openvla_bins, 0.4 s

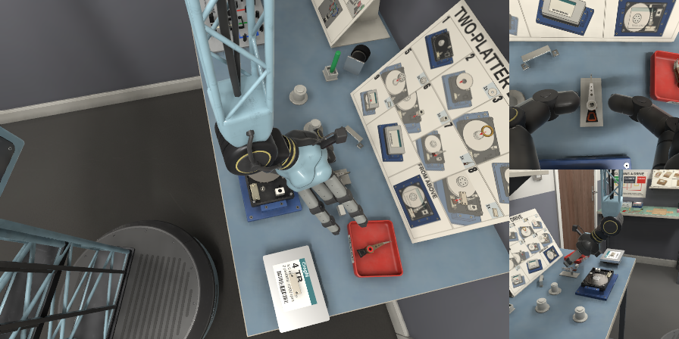R 179 2 624, 70 17 70, 15 92 -37, 32, tips 0 -29 158, 30 122 159, 0 27 160, -30 124 157. Camera 658, -1 -37 -93

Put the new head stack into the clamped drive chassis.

128 135 145 128 129 130 37 128 132 128 128 127 129 128 123 128 128 128 128
